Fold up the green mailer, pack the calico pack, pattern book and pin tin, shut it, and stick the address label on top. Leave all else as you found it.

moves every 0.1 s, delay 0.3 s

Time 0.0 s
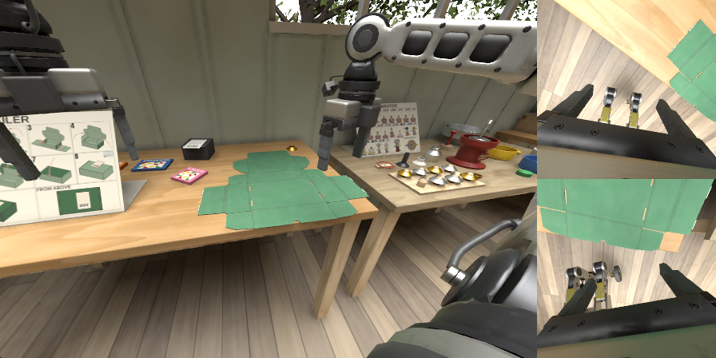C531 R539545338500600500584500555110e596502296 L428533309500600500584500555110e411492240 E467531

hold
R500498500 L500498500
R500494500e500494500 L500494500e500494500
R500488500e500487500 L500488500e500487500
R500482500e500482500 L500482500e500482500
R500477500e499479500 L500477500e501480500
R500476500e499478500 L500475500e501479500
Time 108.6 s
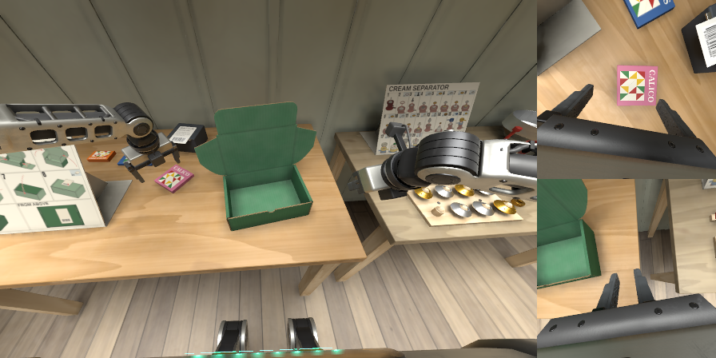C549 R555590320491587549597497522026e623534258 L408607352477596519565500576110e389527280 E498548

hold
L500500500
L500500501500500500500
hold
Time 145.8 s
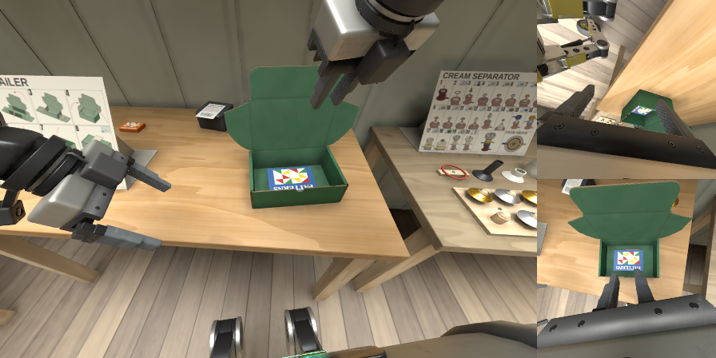C547 R521532319487587548595497531026e597509291 L452567288549586512477500597106e371515238 E493547

R499500500 B500500573
B500500576
B500500578
B500500581
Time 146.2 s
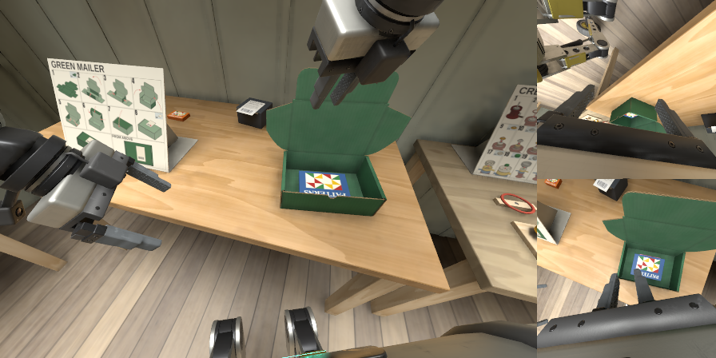C547 R521532319487587548595497531026e598509290 L452567288549586512477500597106e371515239 E493547

B500500582
B500500583
B500500582
B500500582
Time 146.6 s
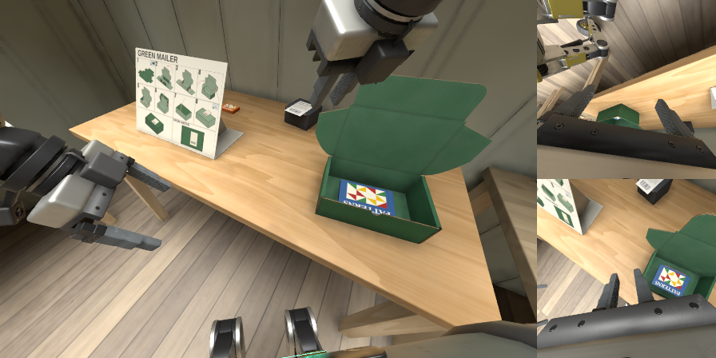C547 R521532319487587548595497531026e598509290 L452567288549586512477500597106e371515239 E493547

B500500580
B500500578
B500500575
B500500572
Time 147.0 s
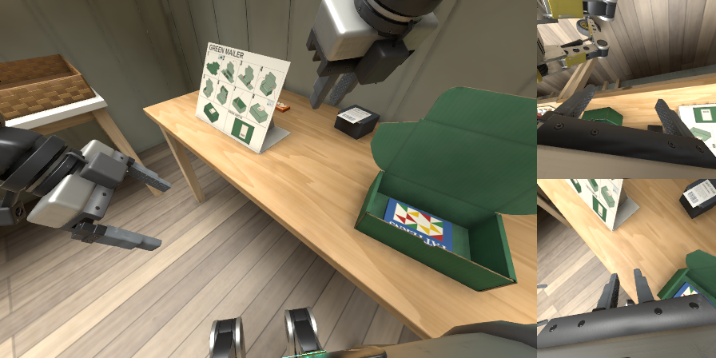C547 R521532319487587548595497531026e598509290 L452567288549586512477500597106e371515239 E493547

B500500568
B500500563
B500500557
R501500500 B500500551
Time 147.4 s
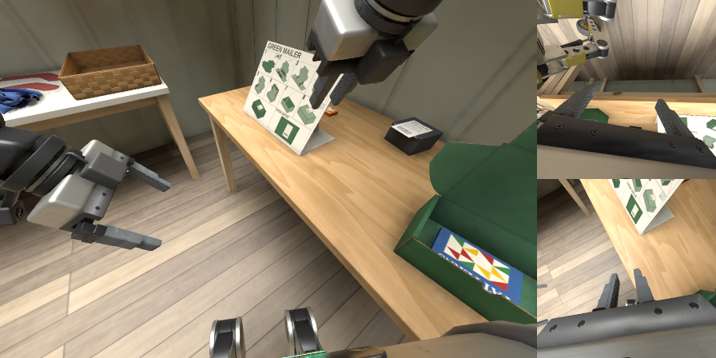C547 R521532319487587548595497531026e598509290 L452567288549586512477500597106e371515238 E493547

B500500545
B500500539
B500500532
B500500524
